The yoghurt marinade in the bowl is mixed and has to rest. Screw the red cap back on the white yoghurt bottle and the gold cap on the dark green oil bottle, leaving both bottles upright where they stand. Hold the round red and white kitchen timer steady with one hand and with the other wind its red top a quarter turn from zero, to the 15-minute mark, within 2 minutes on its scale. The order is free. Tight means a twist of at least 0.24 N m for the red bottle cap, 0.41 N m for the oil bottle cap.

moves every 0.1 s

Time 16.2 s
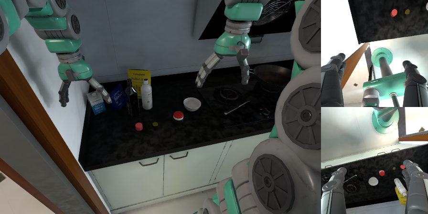C541 R549569358500600500400500495126t500425646i512574647m488574647e546498295 L436588356500600500600500505126t500575645i512426647m488426647e441510293

Lt500499500i500501500m500501500
R499504504500504500500t500506500i500494500m500494500 L504505502502501500500t500494500i500506500m500506500
R497512510500509500500t500512500i500489500m500489500 L512511504505501500500t500488500i500512500m500512500
R495521517500515500500i500489500m500489500 L522518507508502500500t500488500i500512500m500512500
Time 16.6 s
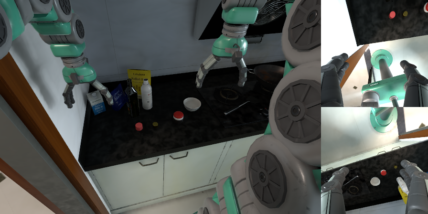C541 R548573361500600500400500504115t500433646i512566647m488566647e545498298 L440591357500600505600500504115t500567646i512434647m488434647e442511292

R494528523500522500500t500510499i500490499m500490499 L531525511511504500500t500490500i500511500m500511500
R493533527500526500500t500507500i500489500m500489500 L536530512513505500500t500493500i500511500m500511500
R492534528501527500500t500506500i500489500m500489500 L538531512515505500500t500495500i500510500m500510500
R492533528501527500500t500505500i500490500m500490500 L538531513515505499500t500495500i500504500m500504500
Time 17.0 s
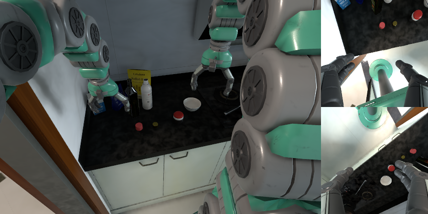C541 R545587373500600499409501542094t500442646i512553647m488553647e539503310 L456604363500597524600500497094t500558646i512447647m488447647e453514287

R492533529501527500500t500506500i500496500m500496500 L537532513515505499500t500494500i500503500m500503500
R492534529501527500500t500507500i500496500m500496500 L537533513515505499500t500500501i500503500m500503500
R492533528501527500500t500499500i500497500m500497500 L538532513516505498500t500489501i500513500m500513500
R492533529501527500500t500511501i500487500m500487500 L537532513516505498500t500499500i500501500m500501500
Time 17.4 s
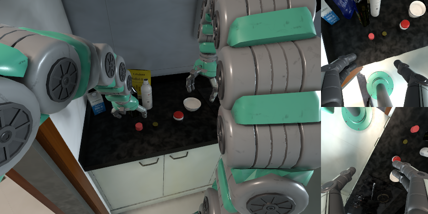C541 R542602385500600499433501575085t500447646i512548647m488548647e534510325 L472618370504590544599500489081t500552647i512453647m488453647e463521286

R492534528501527500500t500501500i500499500m500499500 L536532514516505498500t500493499i500504500m500504500
R492534528501527500500t500505500i500497500m500497500 L535531517516505497500t500502499i500495500m500495500
R491534529501527500500t500499499i500505500m500505500 L533533518516506496500
R491533528501527500500e487525530 L531532522517506496500
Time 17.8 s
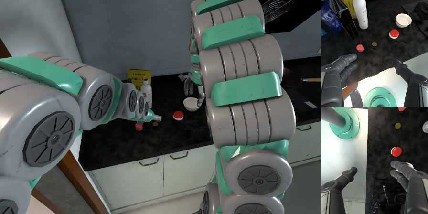C541 R538617398500600499469501595077t500451646i512545647m488545647e529520340 L487632378512577563598500482083t500551646i512451647m488451647e470531290

R492532528502527500500 L529533524516505497500
R492533529502527500500 L529532526516505496500
R491533529501527500500 L529534526515505496500e509542534
R490533528501528500500 L529533527515505496500e511546535
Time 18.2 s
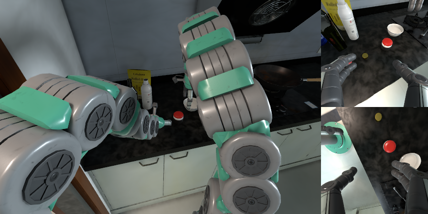C541 R534631410501600499509501600079t500451646i512547647m488547647e525531353 L500646390520561577597500475084t500552646i512450647m488450647e475547303

R491534527501529500500 L528534527515506495500e511550536
R491532527501528500500 L528534527515506495500e511553535
R491532527501528501500 L528534527515505495500
R491531525501528501500 L527533526514505495500
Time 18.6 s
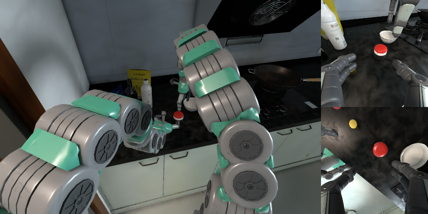C541 R530646422500600499550501587080t500451646i512547647m488547647e524544366 L512660402530543586594500467084t500552646i512450647m488450647e481569318

R491527523501526500500 L525530524513504495500
R492522519501521500500 L520523520511503495500
R495515513501515500500 L514518514507503497500
R497508507501509500500 L507511508504502498500
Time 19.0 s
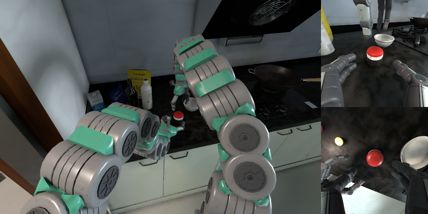C541 R527654429501600500572500569080t500451646i512547647m488547647e525553373 L520669410535530589593500463084t500552646i512450647m488450647e485588327

R499503503
L501499501
L501499501501500500500
hold
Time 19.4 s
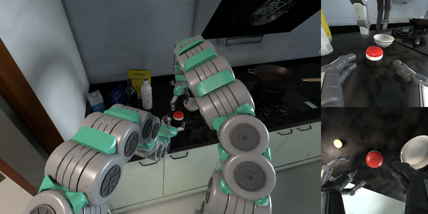C541 R527654429500600500573500568080t500451646i512547647m488547647e525554374 L520670410536529589593500463084t500552646i512450647m488450647e486590328

hold
hold
R500507500500500501500t500503500i500497500m500497500 L502505506t500496500i500502500m500502500
R500516499t500506500 L505512513t500495500
R500524499t500503500i500498500m500498500 L509519520t500486499i500509500m500509500
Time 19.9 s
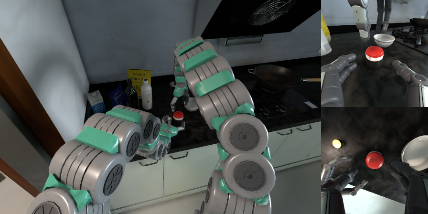C541 R527658429500600500573500568076t500453646i512546647m488546647e525556375 L521672413536528589593500463081t500549646i512451647m488451647e486593330

R500529499t500505500i500497500m500497500 L511523525t500498500i500503500m500503500
R501529499t500511499i500492499m500492499 L511520526t500493500i500507500m500507500
R501525499500500500500t500499500i500498500m500498500 L510516523t500505500i500498500m500498500
R500519499i500502500m500502500 L508510518
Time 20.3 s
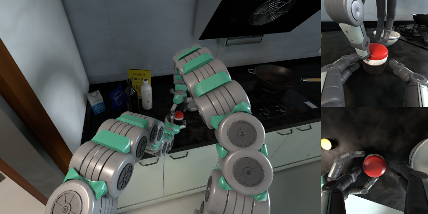C541 R527670429500600500573500568063t500461645i512541646m488541646e525563378 L526680424536528589593500463069t500543646i512457647m488457647e489604336

R500513499i500504500m500504500 L505506511
R500506500 L503504505
hold
L500500500
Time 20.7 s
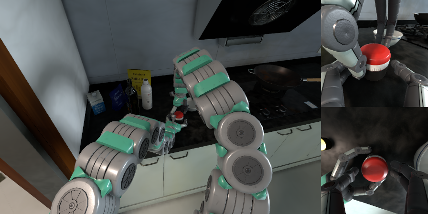C541 R527673429500600500573500568073t500454646i512544646m488544646e525565379 L527681428536528589593500463076t500547646i512454647m488454647e490606338

hold
Rt500503500i500497500m500497500 Lt500497500i500502500m500502500
Rt500505500i500495500m500495500 Lt500495500i500504500m500504500
Ri500495500m500495500
Rt500505500i500495500m500495500 Lt500495500i500505500m500505500
Rt500505500i500495500m500495500 Lt500496500i500505500m500505500
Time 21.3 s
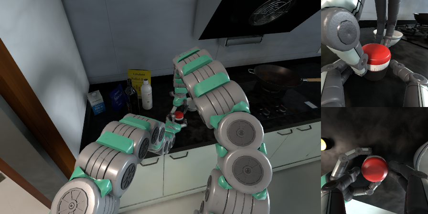C541 R527673429500600500573500568064t500459646i512540646m488540646e525565379 L527682428536528589593500463068t500542646i512457647m488457647e490606338

Rt500505500i500495500m500495500 Lt500495500i500505500m500505500
Rt500505500i500495500m500495500 Lt500495500i500505500m500505500
Rt500500499i500495500m500500501 Lt500495500i500505500m500505500
Rt500504500i500497500m500497500 Lt500499500i500505500m500500499
Rt500512498i500492499m500491499 Lt500496499i500503499m500503499
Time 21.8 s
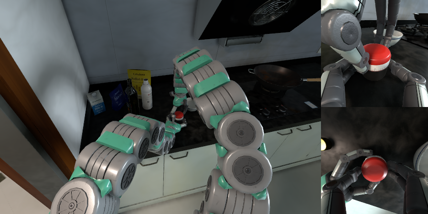C541 R528673429500600500573500568057t500462645i512536647m488537647e525565379 L527682428536528589593500463059t500538646i512463647m488462647e490606338

Rt500520496i500487498m500485497 Lt500488498i500508499m500509499
Rt500521495i500485497m500484497 Lt500480496i500514498m500515498
Rt500522495i500484497m500483497 Lt500479495i500515497m500516497
R500500500t500521495 Lt500479495i500517497m500517497
Ri500484497 Lt500479495
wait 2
R500500500500507500500
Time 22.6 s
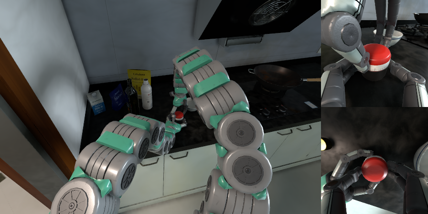C541 R527673429500600500574500567054t500464645i512535646m488535647e525565379 L527682428536528589593500463055t500536645i512464647m488463646e490606338

R500500500500515500500
R500500501500525500500
R500500501500534500500
R500500500499542500500
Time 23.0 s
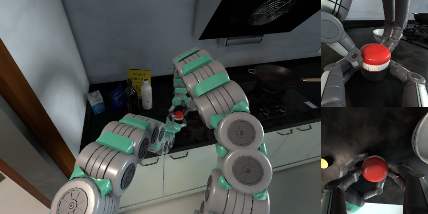C541 R527673429500600500595500530054t500464645i512535647m488535647e525565379 L527682428536528589593500462055t500536645i512464647m488463646e490606338

R500500500499547500500
R500500501500550500500
R500500501500550500500
R500500500500548500500
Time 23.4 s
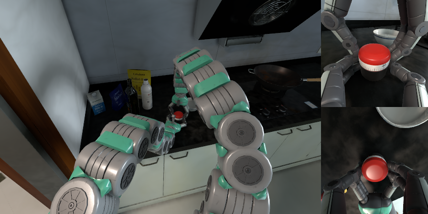C541 R527673429499600500591501459054t500464645i512535646m488535647e525565379 L527682428536528589593500462055t500535645i512463647m488463646e490606338

R500500500500545500500
R500500500499536500500
R500500501499526500500
R500500500500517500500
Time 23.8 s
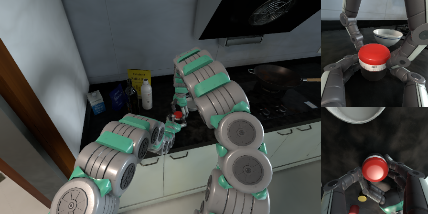C541 R528673429499600500562500421054t500464645i512535646m488536647e526565379 L527682428536528589593500462055t500535645i512463647m488463646e490606338

R500500500500510500500
R500500500500505500500
hold
hold
Rt500517497i500487498m500486498 Lt500483496i500514497m500514498
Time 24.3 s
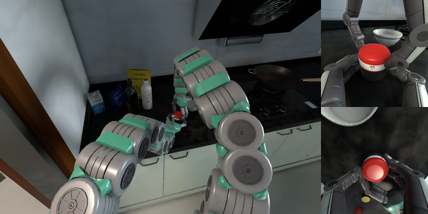C541 R528673429499600500557500418054t500464645i512535646m488536647e526565379 L527682428536528589593500462055t500535645i512463647m488463646e490606338

R499500500500499500500t500506499i500495499m500495499 Lt500494499i500505499m500505499
Rt500499500i500501500m500501500 Lt500501500i500499500m500499500
Rt500499500i500501500m500501500 Li500499500m500499500
Rt500498500i500501500m500501500 Lt500502500i500499500m500499500
R500498500t500498500i500502500m500502500 Lt500502500i500498500m500498500
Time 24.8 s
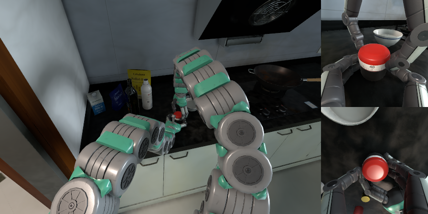C541 R527673429499600500557500418058t500462645i512537647m488538647e525565379 L527682428536528589593500462059t500537645i512461647m488461647e490606338

R500488500500499500500t500495500i500505500m500505500 L499500498t500506500i500495500m500495500
R499477499500496500500t500490500i500511500m500510500 L498499495t500512500i500490500m500490500
R496474495500486500500i500509500m500508500e494485488 L497498493t500516500i500486500m500485500
R494476491500475500500t500494500i500506500 L496497491t500516500i500486500m500485500
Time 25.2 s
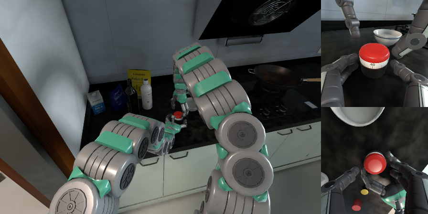C541 R526665428499600500565501424074t500454645i512545647m488545647e524560376 L527681426536528589593500463078t500548645i512453647m488452647e490605337

R493484491500469499500 L495496488m500491500
R492494491499468500500 L494495485
R491499491499467500500 L493494484
R489499492500467500500 L492493483
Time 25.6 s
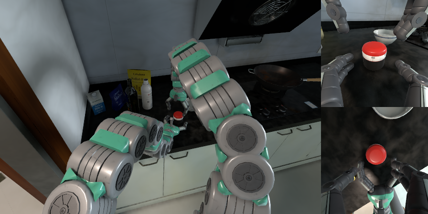C541 R523661424500600499593500463077t500452645i512547647m488547647e520556372 L524679419536528589593500463097t500558645i512444647m488443647e488601334

R488498493500467500500 L491495482
R488497493500467500500 L491496482
R487496494500467500500 L491494483
R487496494500468500500 L490494482
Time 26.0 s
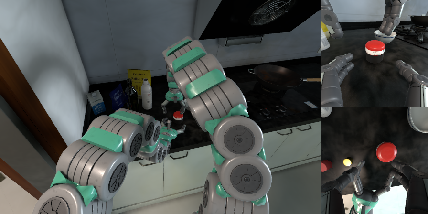C541 R518660421500600500599500513077t500452645i512547647m488547647e516553369 L520676411536528589593500463097t500558645i512443647m488443647e486597331

R486496495500467500500 L489495482
R486496496500467500500 L489495483
R486498497500467500500 L488496484e495493492
R485500497500467500500 L487495485
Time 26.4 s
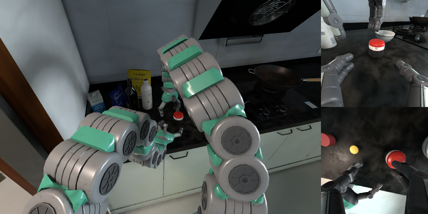C541 R512658419500600500581500559077t500452645i512547647m488547647e512552368 L515674403536528589593500463097t500558645i512443647m488443647e483593327

R485502497500467500500e489503498 L484496489
R485503498500467500500 L481498491500499499500
R486504499500468500500 L481500492
R486505499500468500500 L482500493501499500500
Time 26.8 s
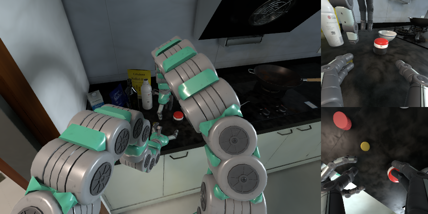C541 R505660418501600500543500591077t500452645i512547647m488547647e507553367 L507673399535528589593499463097t500558645i512443647m488443647e478591326

R486506499500467500500 L484500494
R485507499500467500500 L486500494
R485508499500467500500 L487501495
R485508499500467501500 L489501496
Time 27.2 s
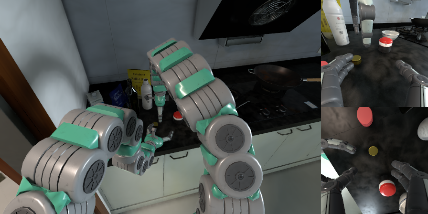C541 R499662418501600500493500600077t500452645i512547647m488547647e504554368 L501673396535528590593500464097t500558645i512443647m488443647e473591326

R487508500500469501500 L491500496
R488507500500473500500 L493499497
R490505500500479500500 L495499499500499500500
R493503500500485500500 L497500499
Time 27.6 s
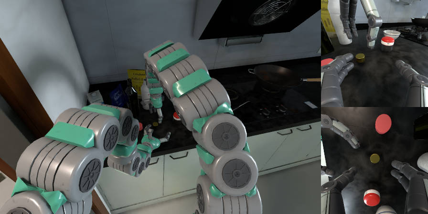C541 R493666417500600500454500589077t500452645i512547647m488547647e501556369 L497673395534528590593500465097t500558645i512443647m488443647e470591325

R497502500500493500500 L498500499
R499500500500498500500 L499500500
hold
hold
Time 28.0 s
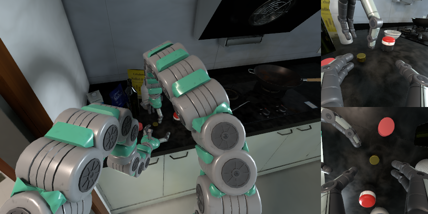C541 R492666417500600500448500586077t500452645i512547647m488547647e501556369 L497673395534528590594500465097t500558645i512443647m488443647e470591325

hold
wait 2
R501511500t500506500i500495500m500495500
R501523499t500512500i500489500m500489500
R501531499t500512500i500488500m500488500
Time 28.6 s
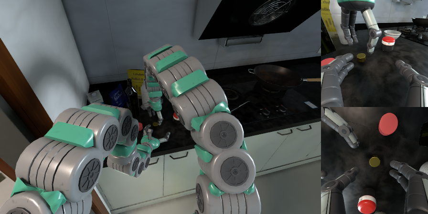C541 R493672417500600500448500586064t500459646i512541647m488541647e501559371 L497673395534528590594500465097t500558645i512443647m488443647e470591325

R501534499t500511500i500488500m500488500
R501529499t500502500i500498500m500498500
R500520499t500509499i500493499m500493499
R500510500t500504500i500496500m500496500
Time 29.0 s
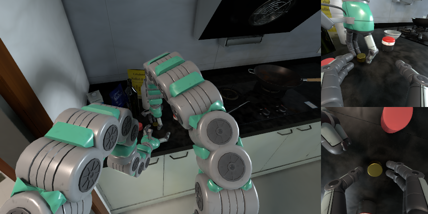C541 R493683417500600500448500586048t500468645i512533646m488533646e500567375 L497673395534528590594500465097t500558645i512443647m488443647e470591325

Rt500506499i500495499m500495499
Rt500512497i500489498m500489498
Rt500517495i500485497m500484497
R501501499t500516495i500486497m500484497
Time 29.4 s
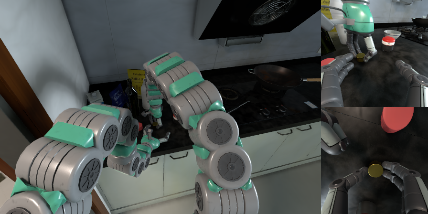C541 R493683417500600500448500586026t500480642i512524645m488523644e500568375 L497673395534528590594500465097t500558645i512443647m488443647e470591325

Rt500520492i500482495m500481495
Rt500522490i500478493m500482494
Rm500484495
Rt500522491i500478493
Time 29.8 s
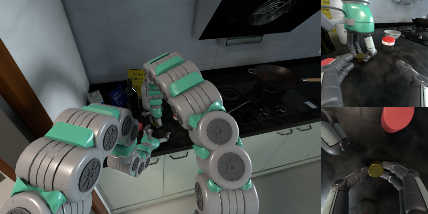C541 R493683417500600500448500586022t500482642i512523645m488518644e500568375 L497673395534528590594500465097t500558645i512443647m488443647e470591325

Rt500516494i500483495m500490497
Rm500490497
R500498500500499500500i500483495
R500488500500498500500 L498498501501498500500
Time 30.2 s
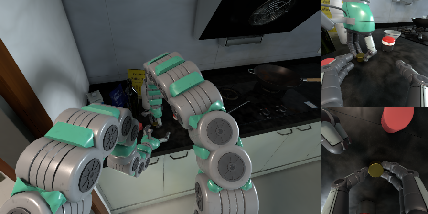C541 R493682417500600500447500585022t500481643i512523645m488519645e500567374 L497673395533527590594500465097t500558645i512443647m488443647e470591325

R499476499500495500500 L496495503501496499500
R497464498500488500500 L494493505502494499500
R496458496500480500500 L492490507503491499500e507497497
R494458495500473500500t500519492i500481494m500487496 L490487509503490499500e508495497
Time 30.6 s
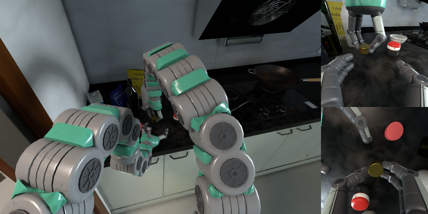C541 R492666416500600501429499571022t500481643i512523646m488519645e500557369 L494669397524524594597500475098t500558645i512443647m488443647e471590325

R494461495500470500500t500522490i500478492m500485494 L488485511503489500500
R494465494499468500500t500524488i500476491m500482493 L486484512503488500500
R493468494499467500500 L487483512504488499500
R493469496500467500500t500525488i500475490m500481493e498482488 L486483513504489500500
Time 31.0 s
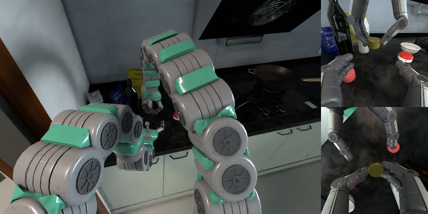C541 R489651413499600501404499529021t500482643i512523646m488518645e501546363 L487662403508519598600500492098t500558645i512443647m488443647e473587324

R493469496500467499500 L486483513503489500500
R494469497499467499500 L487483512503489500500
R493469498499467500500 L486483513503489500500
R494470498499467500500 L486483513504489500500
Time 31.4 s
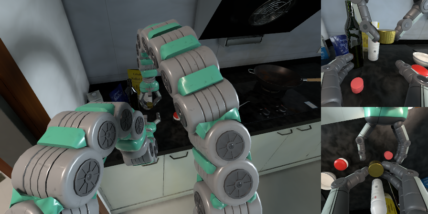C541 R486637412500600500402500479021t500482643i512523646m488518645e501538359 L480654409492514599600500508098t500558645i512443647m488443647e475584324

R494471500500467500500 L486483513504489500500
R495470501500467500500 L487483513503490501500
R495470502500467500500 L487483513503490501500
R495472505500467500500 L487483513503489501500
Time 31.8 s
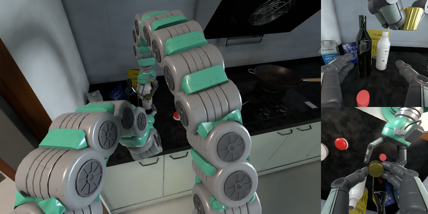C541 R484624413499600501425500434021t500482643i512523646m488518645e503532356 L474646415476509597597500524098t500558645i512443647m488443647e476582325

R495474505499467500500 L487484513503489501500
R496473508500467500500 L488486511503491501500
R496475508500467500500 L490487510503492501500
R497478509500469500500 L492488509502493501500
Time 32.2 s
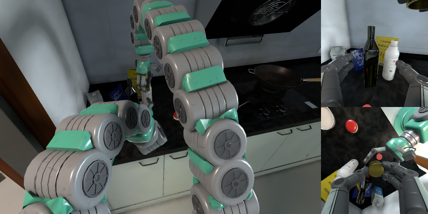C541 R482612416499600501465500406021t500482643i512523646m488518645e504529358 L469640419463505593593500537098t500558645i512443647m488443647e479582327

R498480509500472499500 L494491507502494501500
R498485507500479499500 L495494505502496500500
R498490505500486500500t500520492i500479493m500486495 L496495503501497500500
R499496502t500516494i500481494m500489496 L498497502
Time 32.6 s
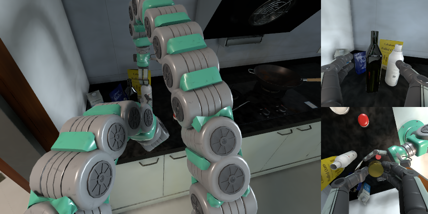C541 R481607419500600500493500400022t500481643i512523646m488518645e504529360 L467637421458504591591500542098t500558645i512443647m488443647e481582328

R500499501500498500500
Rt500517493i500482494
hold
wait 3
R498500503 L497507506500499500500t500494500i500504500m500504500
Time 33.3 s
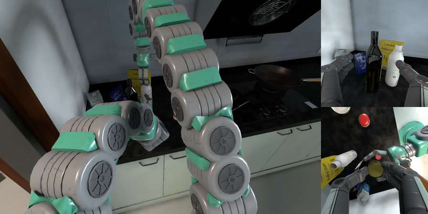C541 R481607419500600500494500400022t500481644i512522646m488518645e504529360 L467637421458504591591500542098t500558645i512443647m488443647e481582328

R496501507 L493514514
R495502511 L489520523500498500500m500505500
R495504513 L485523530500498500500t500501500i500499500m500500499
R495504511 L484518531t500497500i500503500m500504500
